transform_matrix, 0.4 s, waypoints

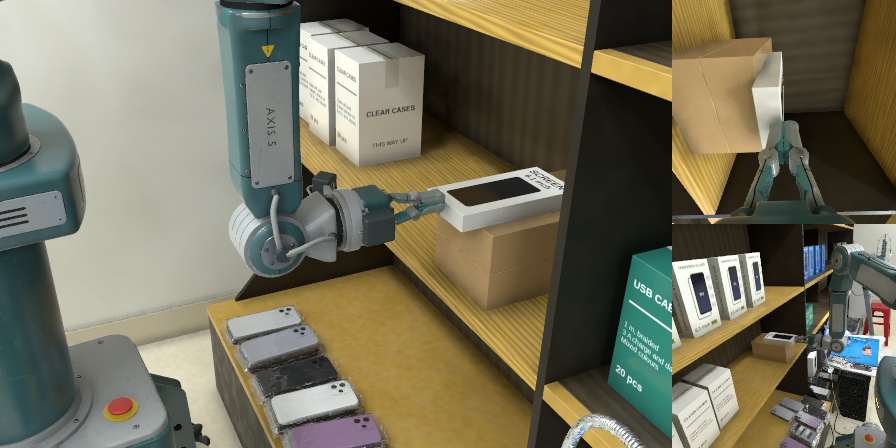R 484 -281 124, 100 -9 0, 0 1 100, 0. Camera 29 -901 488, 42 79 -46, 88 -47 -1
matrix: 0.089 -0.001 0.996 0.484 0.996 0.010 -0.089 -0.281 -0.010 1.000 0.002 0.124; gripper: 0.000

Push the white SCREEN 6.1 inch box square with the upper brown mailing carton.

matrix: 0.089 -0.001 0.996 0.491 0.996 0.010 -0.089 -0.282 -0.010 1.000 0.001 0.124
